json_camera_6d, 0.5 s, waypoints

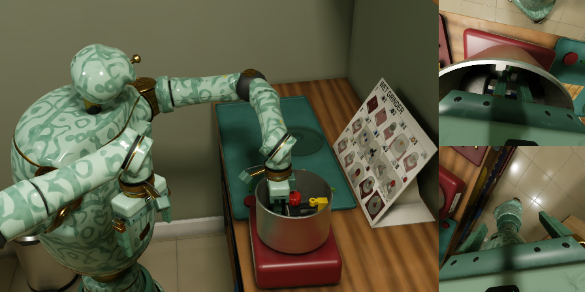R -150 183 1097, 7 82 56, -60 49 -64, 110. L 150 170 1376, 5 82 57, -4 -57 82, 20. Base. Camera 1091, -6 -82 -57
{"right": {"position": [-0.150, 0.183, 1.097], "rotation": [0.797, 0.295, -0.526, -0.600, 0.486, -0.636], "gripper": 0.110}, "left": {"position": [0.150, 0.170, 1.376], "rotation": [-0.998, 0.061, -0.007, -0.041, -0.569, 0.822], "gripper": 0.020}, "base": [0.000, 0.000, 0.000]}

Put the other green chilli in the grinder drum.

{"right": {"position": [-0.150, 0.183, 1.097], "rotation": [0.797, 0.295, -0.527, -0.600, 0.486, -0.636], "gripper": 0.110}, "left": {"position": [0.147, 0.141, 1.356], "rotation": [-0.998, 0.061, -0.007, -0.041, -0.569, 0.822], "gripper": 0.020}, "base": [0.000, 0.000, 0.000]}
